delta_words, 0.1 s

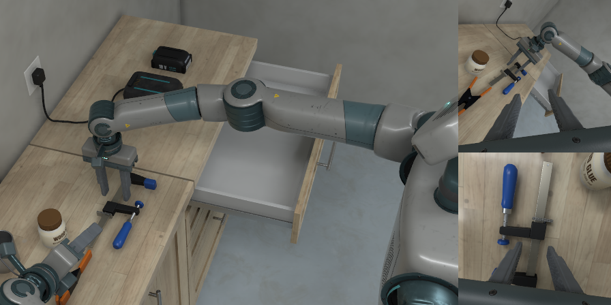R -275 1320 1183, 1 100 0, -95 1 30, 50. L -275 1102 857, 27 41 87, 62 -77 17, 55. Camera 2224, 1 70 71, 100 -2 0

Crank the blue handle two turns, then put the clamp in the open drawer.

R down 16 tipaway 0 L up 1 away 1
